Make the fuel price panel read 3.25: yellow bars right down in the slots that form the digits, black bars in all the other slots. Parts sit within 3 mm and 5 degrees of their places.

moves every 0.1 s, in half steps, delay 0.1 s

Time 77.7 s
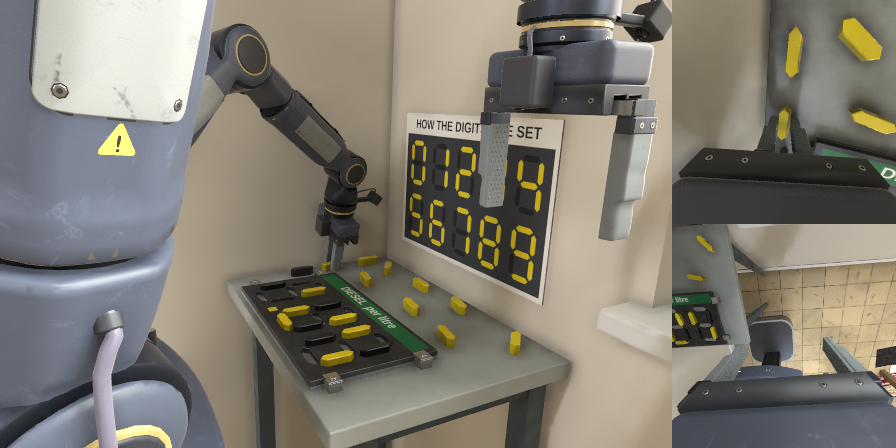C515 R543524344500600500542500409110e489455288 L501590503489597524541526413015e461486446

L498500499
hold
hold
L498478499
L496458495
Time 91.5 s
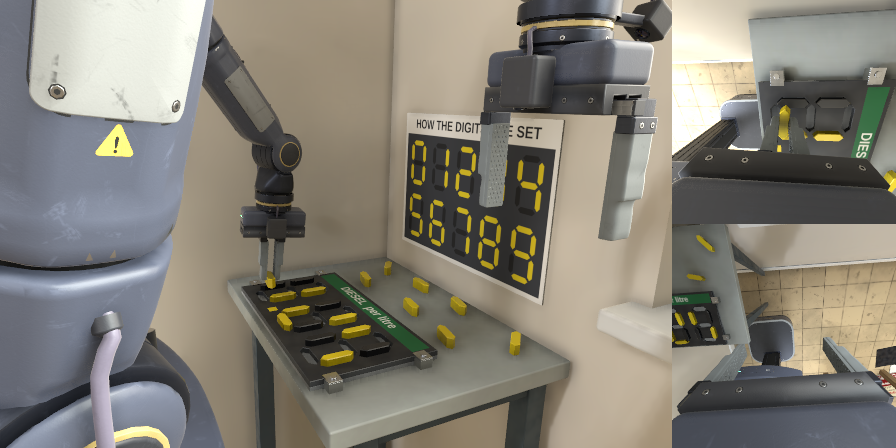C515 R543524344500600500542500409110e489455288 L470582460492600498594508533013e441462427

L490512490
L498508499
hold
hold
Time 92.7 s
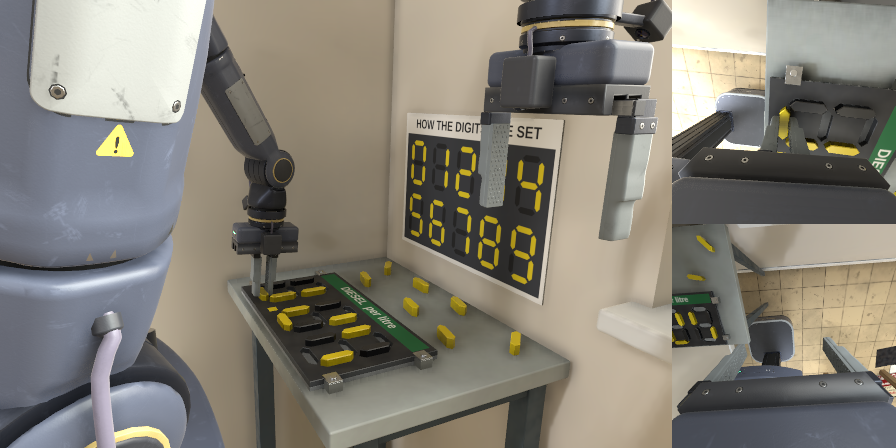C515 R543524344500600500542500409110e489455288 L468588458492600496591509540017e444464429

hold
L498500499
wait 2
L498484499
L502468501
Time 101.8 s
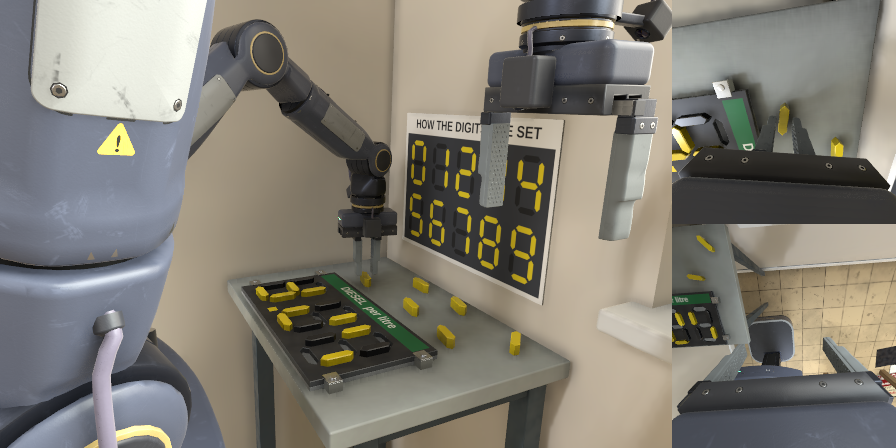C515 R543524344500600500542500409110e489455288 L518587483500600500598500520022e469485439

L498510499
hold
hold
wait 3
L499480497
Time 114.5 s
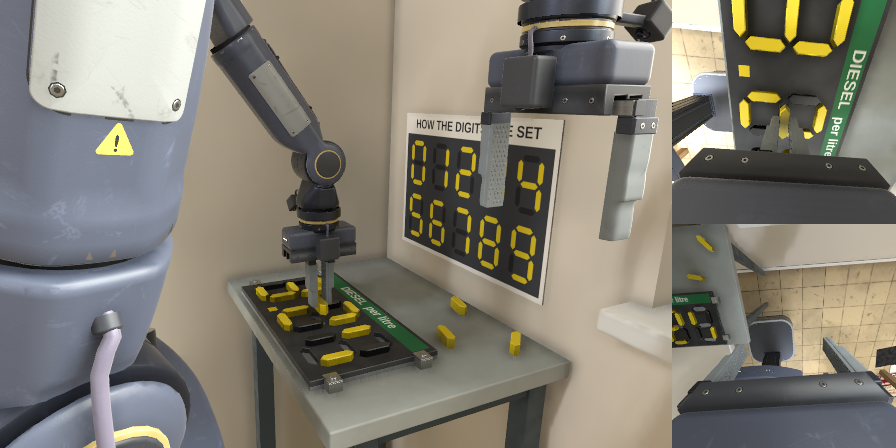C515 R543524344500600500542500409110e489455288 L495583435501600500592499540013e453461416

hold
L498498499
hold
L498500499
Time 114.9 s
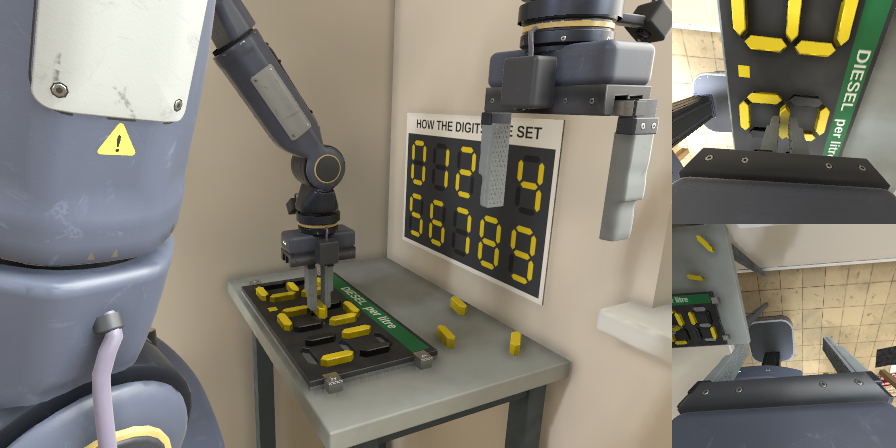C515 R543524344500600500542500409110e489455288 L495584435500600500592500540013e453461416

L500504500
L500508500
L498510499
L498512499
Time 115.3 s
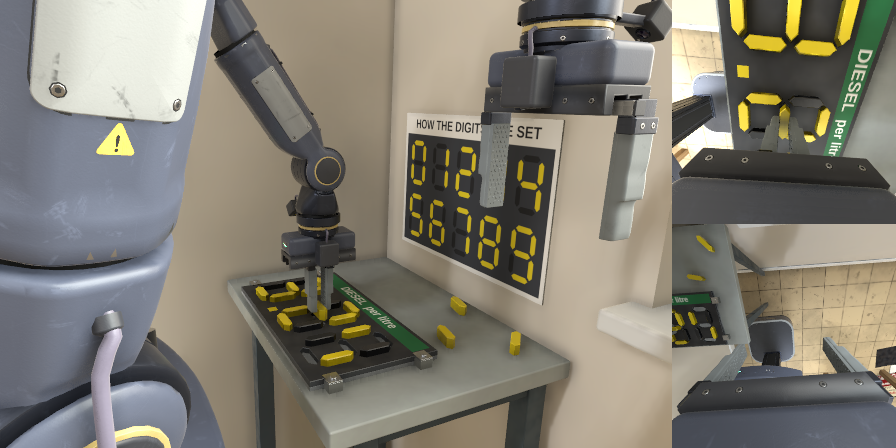C515 R543524344500600500542500409110e489455288 L495585435500600500592500540013e454462416

L498512499
L498512499500500500511
hold
hold
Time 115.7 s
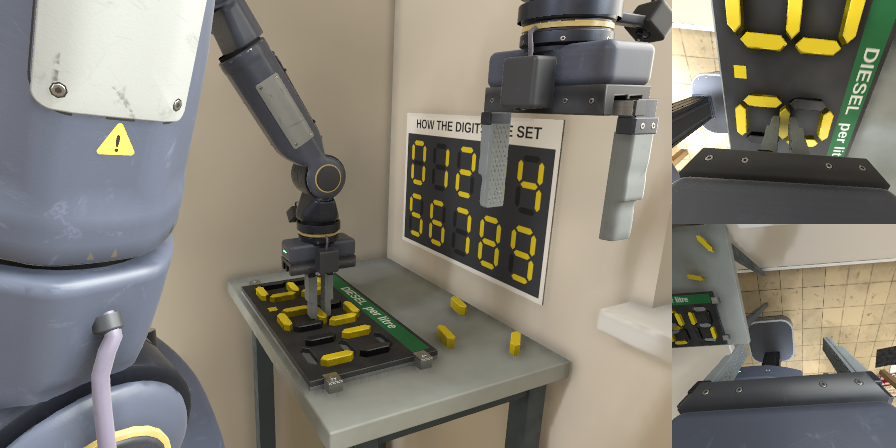C515 R543524344500600500542500409110e489455288 L495588435500600500592500540013e456463417

hold
hold
hold
hold
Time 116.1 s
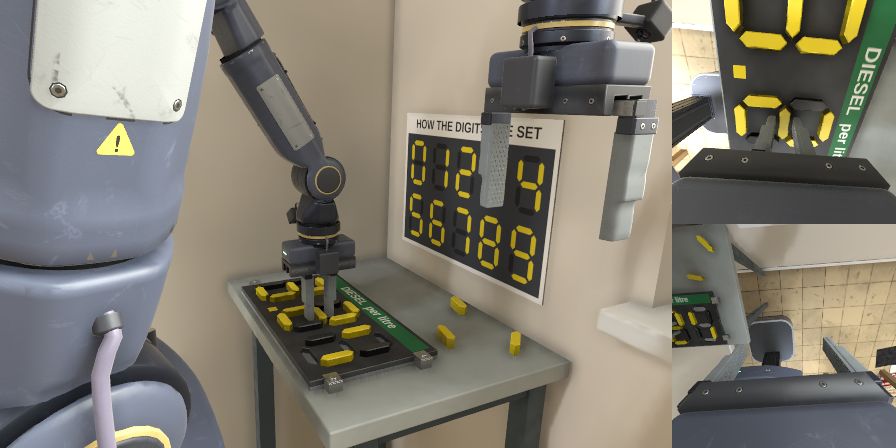C515 R543524344500600500542500409110e489455288 L495588435500600500592500540024e457463417

hold
L498484499e488496504
L502470501
L524466507501502498500
L553470512503504495500
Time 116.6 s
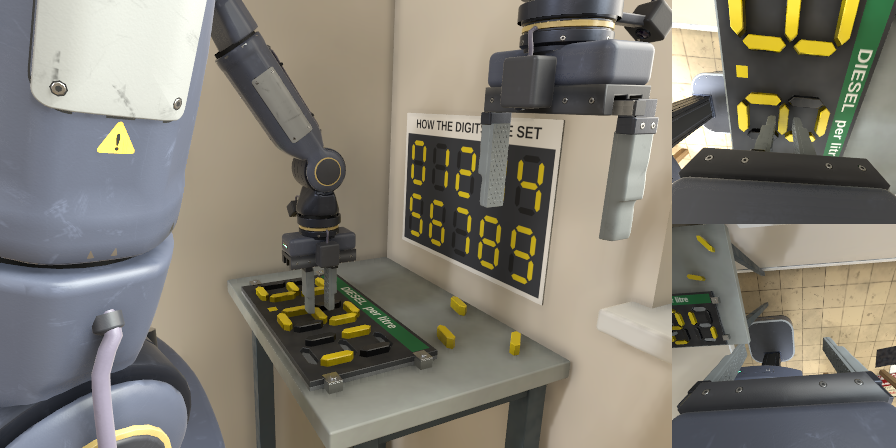C515 R543524344500600500542500409110e489455288 L496584435500600500592500540024e454462417

L582478518506508492500
L601484523507512490500
L608490526508512488500
L611494525509512487500
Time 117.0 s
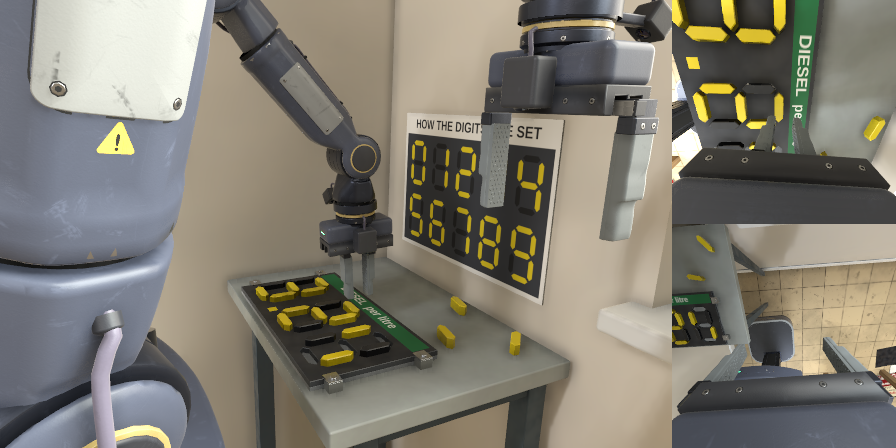C515 R543524344500600500542500409110e489455288 L515580439506600504594493533024e459464416

L611498525508512488500
L608502526506512487500
L608506526507512486500
L604510525506512487500
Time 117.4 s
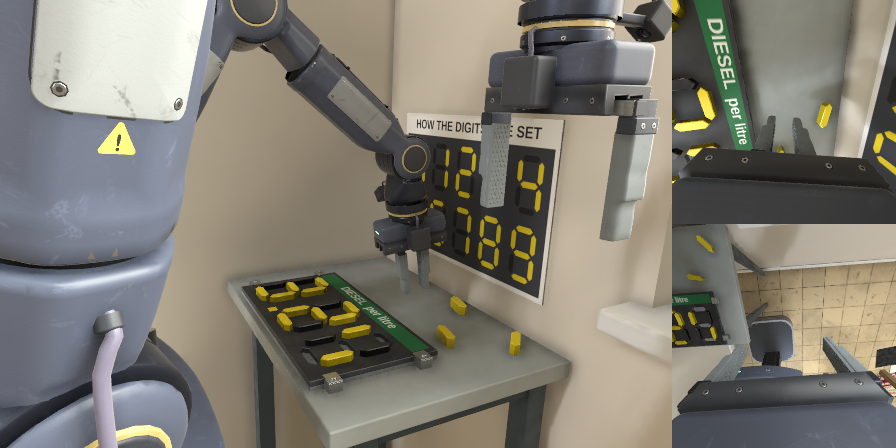C515 R543524344500600500542500409110e489455288 L539580445516598508595483524024e471472417

L590512521505510489500
L565514515504506491500
L533512508
L511512502502502497500
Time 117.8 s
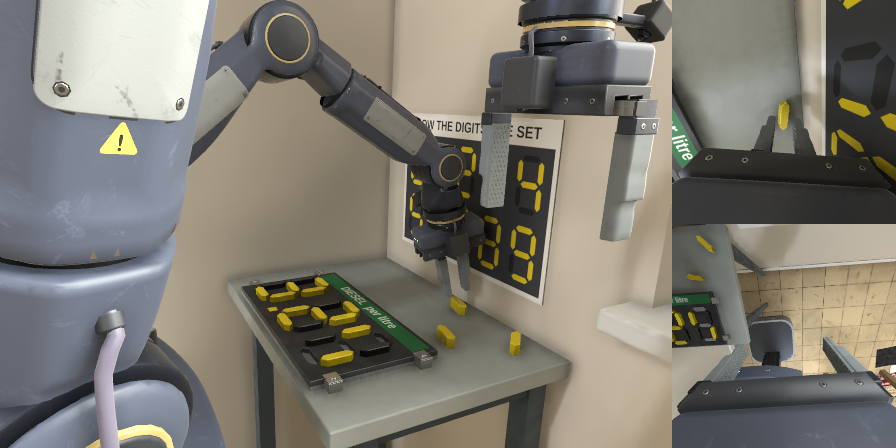C515 R543524344500600500542500409110e489455288 L557583449523597510595476518024e481483419

hold
hold
hold
L497514501
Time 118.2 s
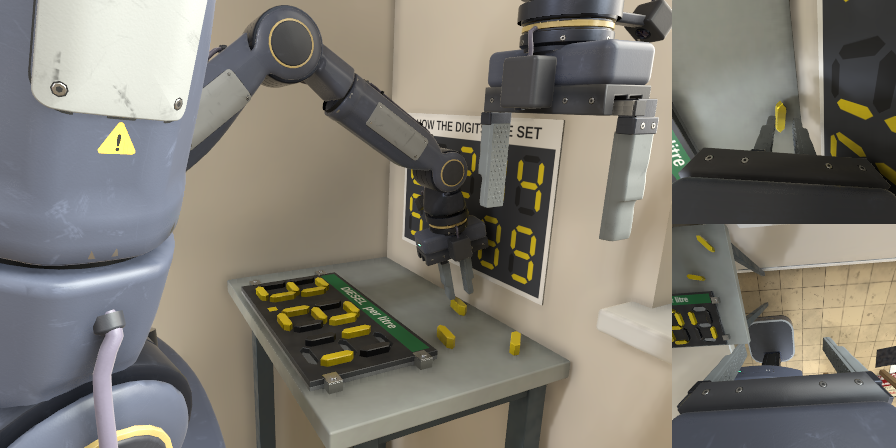C515 R543524344500600500542500409110e489455288 L557584449524597511595475517024e482484419

L496528499
L497526498
L498514499
hold
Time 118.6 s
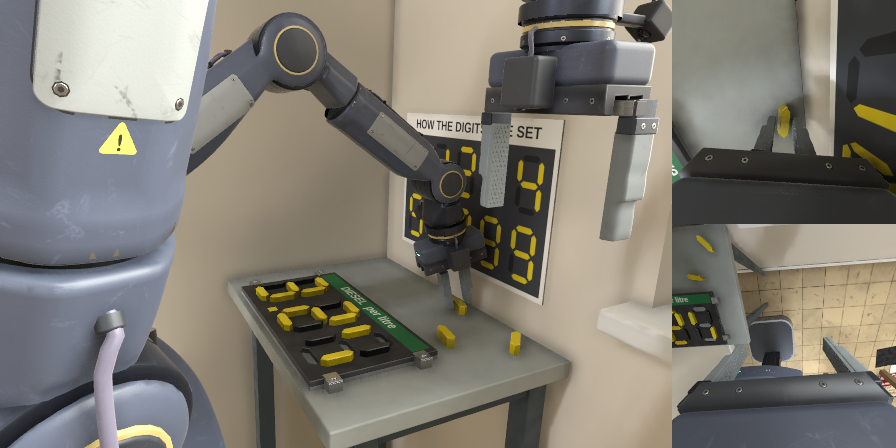C515 R543524344500600500542500409110e489455288 L557589449523597511595475517024e484486419

hold
L498498499500500500476
hold
L498500499
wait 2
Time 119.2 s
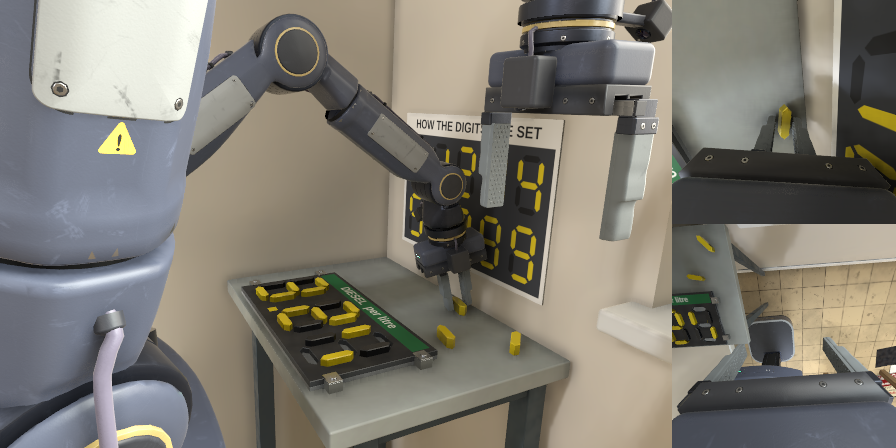C515 R543524344500600500542500409110e489455288 L557590449523597511595475517017e484486419

hold
hold
hold
L499480502
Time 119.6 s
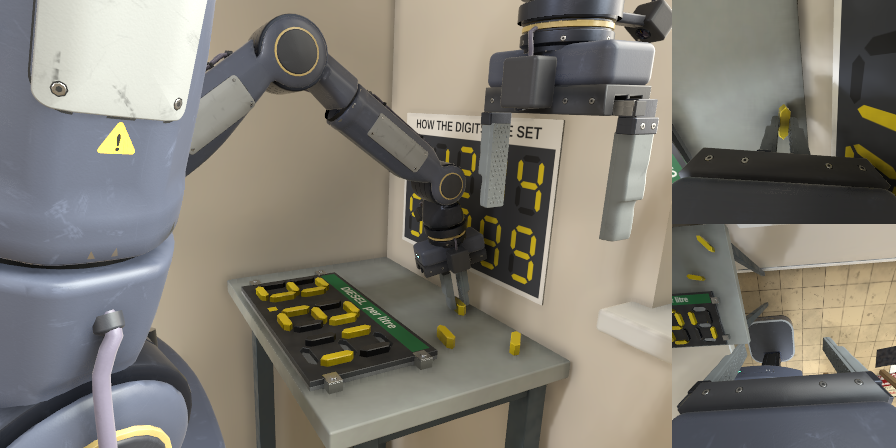C515 R543524344500600500542500409110e489455288 L557589449523597511595475517014e484486419

L495458497
L478454483499498502500
L455462467499494504500
L429474449498490506500
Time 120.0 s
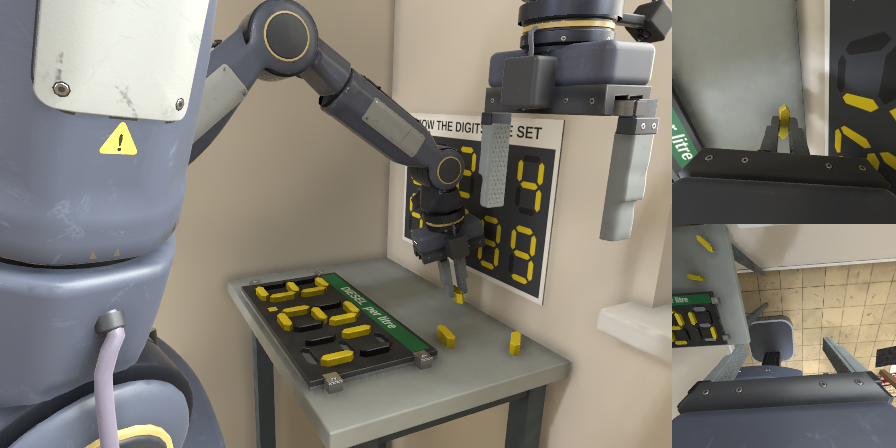C515 R543524344500600500542500409110e489455288 L554582447523597511595476518013e481482418

L414482434497488508500
L406488428498488511500e456450462
L406492428498488511500
L405498430498486511500
